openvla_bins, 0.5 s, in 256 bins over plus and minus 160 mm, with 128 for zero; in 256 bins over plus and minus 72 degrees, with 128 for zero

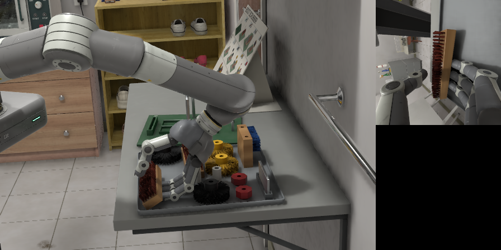R -79 129 1498, -68 71 20, 73 62 28, 52, tips 0 -39 176, 30 37 178, 0 37 178, -30 37 178. Camera 690, -5 -94 -35

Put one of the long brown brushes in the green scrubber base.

124 125 127 128 128 128 89 128 128 128 128 128 128 128 128 128 128 128 128
